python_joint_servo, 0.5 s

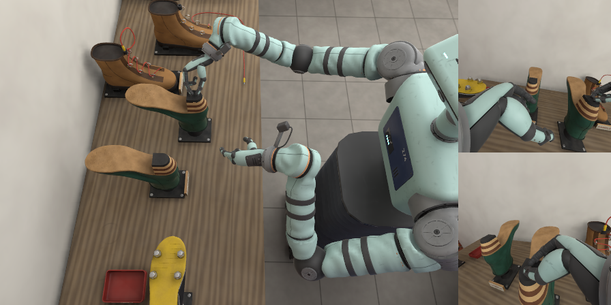R joints 55 35 2 79 93 -87 60, 654 -205 245, 0 79 -62, 100 -1 -1, 0, tips 15 30 103, 14 46 104, 5 36 59. L joints 59 19 -30 120 52 -116 141, 531 -20 273, 35 -70 -62, -90 -44 0, 38, tips 12 -4 105, 13 -74 105, 5 -37 63. Torso joints 211. Camera 542 336 1052, 0 -39 -92, -100 -1 0
right.servo_j([0.958, 0.619, 0.028, 1.377, 1.630, -1.527, 1.044])
right.gripper.move(0.000)
right.move_thumb(0.015, 0.030, 0.103)
right.move_index(0.014, 0.046, 0.104)
right.move_middle(0.005, 0.036, 0.059)
left.servo_j([1.033, 0.329, -0.522, 2.087, 0.913, -2.019, 2.466])
left.gripper.move(0.038)
left.move_thumb(0.012, -0.004, 0.105)
left.move_index(0.013, -0.074, 0.105)
left.move_middle(0.005, -0.037, 0.063)
torso.move(0.211)

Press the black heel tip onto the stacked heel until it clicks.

right.servo_j([0.960, 0.627, 0.021, 1.387, 1.636, -1.538, 1.061])
right.gripper.move(0.007)
right.move_thumb(0.013, 0.026, 0.104)
right.move_index(0.013, 0.053, 0.105)
right.move_middle(0.005, 0.036, 0.061)
left.servo_j([1.033, 0.327, -0.521, 2.092, 0.915, -2.026, 2.470])
left.gripper.move(0.039)
left.move_thumb(0.013, -0.004, 0.105)
